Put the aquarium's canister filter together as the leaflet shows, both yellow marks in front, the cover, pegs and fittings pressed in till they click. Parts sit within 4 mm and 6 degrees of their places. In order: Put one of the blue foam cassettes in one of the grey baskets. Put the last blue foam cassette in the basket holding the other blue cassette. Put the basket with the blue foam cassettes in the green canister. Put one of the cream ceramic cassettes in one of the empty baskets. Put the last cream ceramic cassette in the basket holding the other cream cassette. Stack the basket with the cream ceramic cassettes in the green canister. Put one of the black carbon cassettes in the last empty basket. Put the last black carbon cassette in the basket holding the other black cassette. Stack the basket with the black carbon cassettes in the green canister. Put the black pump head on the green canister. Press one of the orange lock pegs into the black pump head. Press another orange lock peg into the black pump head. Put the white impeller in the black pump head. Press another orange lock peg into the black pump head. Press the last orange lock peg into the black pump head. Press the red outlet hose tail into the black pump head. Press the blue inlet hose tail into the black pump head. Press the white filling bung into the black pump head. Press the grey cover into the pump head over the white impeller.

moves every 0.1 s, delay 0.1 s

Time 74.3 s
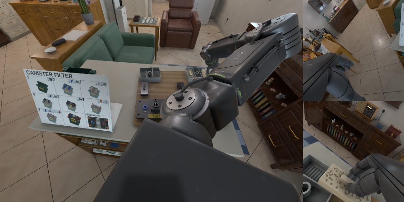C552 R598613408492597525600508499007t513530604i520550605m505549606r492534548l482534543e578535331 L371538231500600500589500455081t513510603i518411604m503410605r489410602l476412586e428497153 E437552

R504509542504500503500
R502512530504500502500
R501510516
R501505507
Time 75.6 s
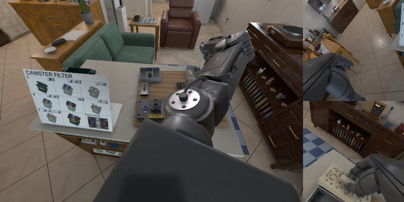C552 R601618423489595529599511501007t512530604i520550605m505549606r492535548l482534543e570546341 L371538231500600500589500455081t513510603i518411604m503410605r489410602l476412586e428497153 E437552

R505503494500500499500
R503503495498500496500
R500504498495500492500
R497506500493500490500
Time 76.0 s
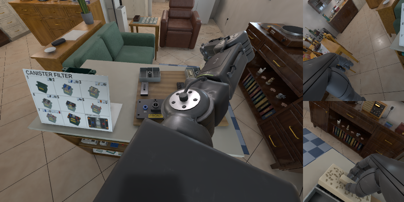C552 R602620422491596528600509501007t513530604i520550605m505549606r492535548l482534543e569546341 L371538231500600500589500455081t513510603i518411604m503410605r489410602l476412586e428497153 E437552

R496508502493500489500
R497512501495500492500t501518493r500501499l500501500
R498515500
R499516498
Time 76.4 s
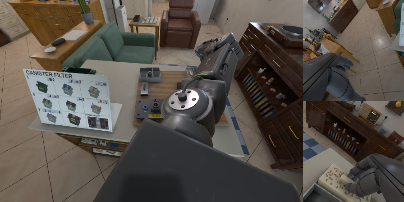C552 R601624422502598521600498500007t513530604i520550605m505549606r492535547l482535543e563550345 L371538231500600500589500455081t513510603i518411604m503410605r489410602l476412586e429497153 E437552

R500513498
R500510499
R500505499
R500503499
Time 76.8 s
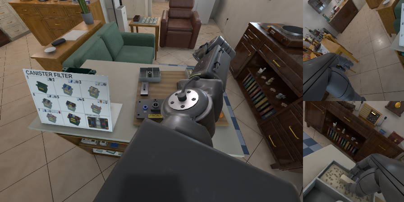C552 R601629423502598520600497500007t512530604i520549605m505549606r492535547l482535543e560552348 L371538230500600500589500455081t513510603i518411604m503410605r489410602l476412586e428497153 E437552

hold
hold
hold
hold
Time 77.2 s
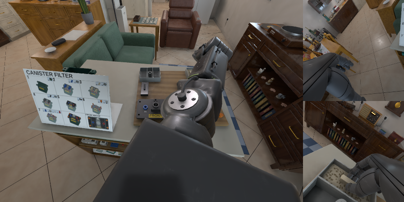C552 R601629423503598520600497500007t512530604i520549605m505549606r492535547l482535543e559553348 L371538231500600500589500455081t513510603i518411604m503410605r489410602l476412586e429497153 E437552

Rt500509497i499495498m500496498
R500498499t501500500i500500501m500501500
R500493498t500499500i500501500
R500487499t500499500i500502500m500502500
R499476499499500501500t500498500i500502500m500502500
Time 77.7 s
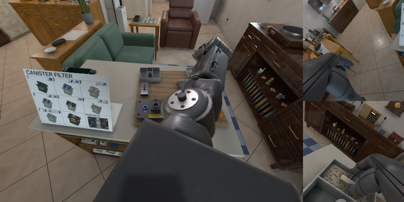C552 R601628422503598520600497500011t512528605i520551606m505550606r492535547l482535543e561551347 L371538231500600500589500455081t513510603i518411604m503410605r489410602l476412586e429497153 E437552

R494468499497500501500t500498500i500503500m500503500
R482469499495500502500t500492500i500508500m500508500r500498502l500499503
R470477500494500502500t500488500i500513500m500513500r500499505
R466488500494499502500t500484500i500517500m500516500r500499504l501499505
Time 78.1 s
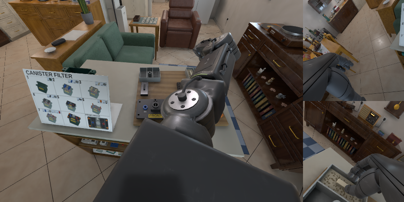C552 R597619423501599516600499500021t512523605i520556606m505556606r492534548l482534544e564548345 L371538231500600500589500455081t513510603i518411604m503410605r489410602l476412586e428497153 E437552

R470495500495500501500i500511500r500500503l501499503
R481498500497500501500l501499503
R491499499m500502499r500500502l500499502
hold
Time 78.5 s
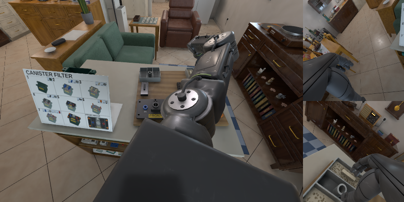C552 R588617423500599511600500500048t512510605i520569606m505570606r492534552l482533549e562548346 L371538231500600500589500455081t513510603i518411604m503410605r489410602l476412586e429497153 E437552

Rt500499500r500500502l500500501
Rr500500502
R500499499
R501504499
R502512499r500500501
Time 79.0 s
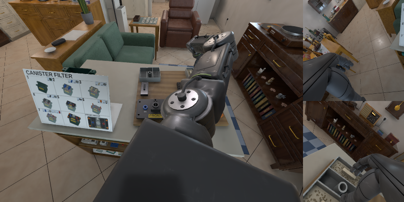C552 R588617423500599511600500500049t512509605i520569606m505570605r492534555l482533550e562548346 L371538231500600500589500455081t513510603i518411604m503410605r489410602l476412586e428497153 E437552

R502521499
R502527498
R501526498
R501521498
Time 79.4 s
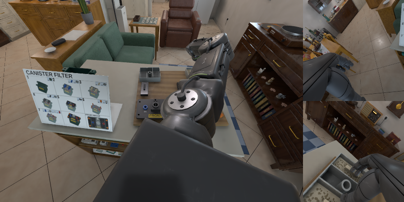C552 R588625423500599511600500500049t512509605i520569606m505570605r492534555l482533550e558551348 L371538231500600500589500455081t513510603i518411604m503410605r489410602l476412586e428497153 E437552

R501513499
hold
R500502499
hold
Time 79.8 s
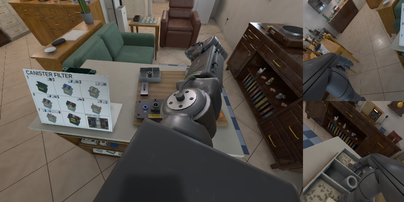C552 R589629423500599511600500500049t512509605i520570606m505570605r492534556l482533550e556553350 L371538231500600500589500455081t513510603i518411604m503410605r489410602l476412586e429497153 E437552

Rm500500501
hold
Rt500502500i500498500m500498501
Rt500504500i500496500m500495500
hold
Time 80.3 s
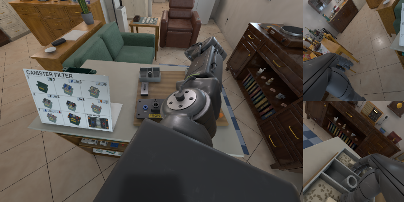C552 R589629423501599511600499500047t512510605i520569606m505569606r492534556l482533550e556553350 L371538231500600500589500455081t513510603i518411604m503410605r489410602l476412586e429497154 E437552

Rt500504500i500501500m500500499
Rt500504500m500501500
Rt501507499i499496499m500496499
Rt502522495i499487498m500487497r500500498l500500498
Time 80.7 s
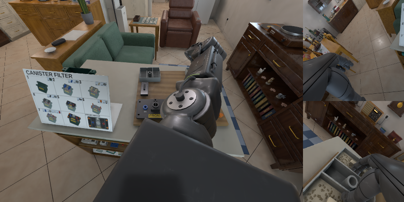C552 R589630423500599511600500500043t512514605i520569605m505569605r492534555l482533550e556553350 L371538231500600500589500455081t513510603i518411604m503410605r489410602l476412586e429497154 E437552

Rt503535488i498479496m499479494
R500498498t504538485i498478495m499478493r500500497l501500498
R500491498t504539484i498477495m499477493l501501498
R500481498r500500498
R501468498500498500500r500500498l500500498
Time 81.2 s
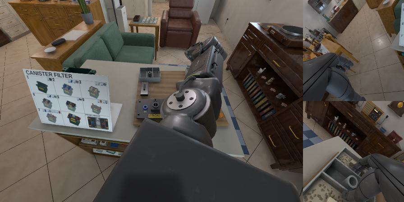C552 R588629422500599510600500500040t512515605i519567605m505567605r492534552l483533547e557552349 L371538230500600500589500455081t513510603i518411604m503410605r489410602l476412586e428497153 E437552

R500460498500495500500r500500498l500500498
R496458496500489501500
R489463494500482501500t504540484i499479495r500500498l500500498
R481471492500478501500
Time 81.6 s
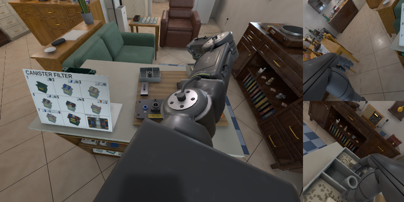C552 R587617422499599510600500508040t512514605i520566605m505566605r492534550l482533545e566545343 L371538230500600500589500455081t513510603i518411604m503410605r489410602l476412586e428497153 E437552

R474478490500476500500e525483479
R470484489500476500500r499501498l500501499e521486480
R469487487499476501500e518488482
R468489487499476501500e515490484
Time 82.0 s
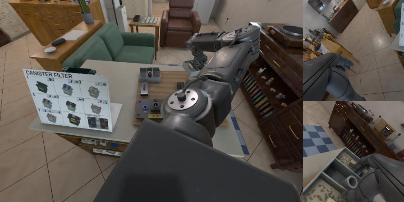C552 R579610419497600509594500535040t512514605i520566605m505566605r492534548l482534543e574539336 L371538230500600500589500455081t513510603i518411604m503410605r489410602l476412586e428497153 E437552

R468491487499476501500
R467492487499476501500
R467492487499476501500
R467493487499476501500
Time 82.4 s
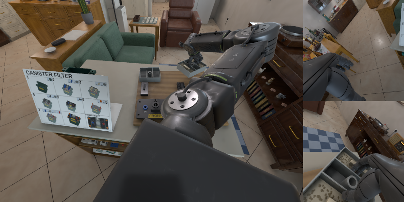C552 R568607416494600507580501560040t512514605i520566605m505566605r491535548l482534543e578536331 L371538230500600500589500455081t513510603i518411604m503410605r489410602l476412586e428497153 E437552

R467493487499476501500
R467493487499476500500
R467492487499476500500
R467492487499476500500
